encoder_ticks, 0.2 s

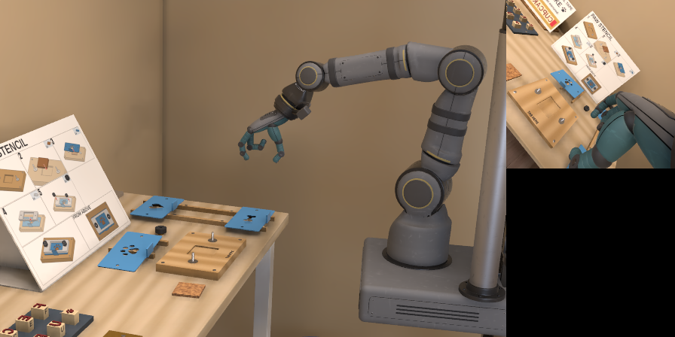R joints 16 -19 4 124 13 40 -19, 415 -36 1073, -1 0 -100, 100 0 -1, 35, tips 13 7 99, 13 72 99, 5 36 62. Torso joints 527. Base. Camera 179 1667 1549, 14 -95 -28, -99 -16 4
2232,1827,2097,3456,2191,2505,1837,35,13,7,99,13,72,99,5,36,62,527,0,0,2048

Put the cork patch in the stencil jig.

2236,1894,2239,3462,2114,2410,2023,41,13,2,97,12,75,99,5,36,63,527,0,0,2048
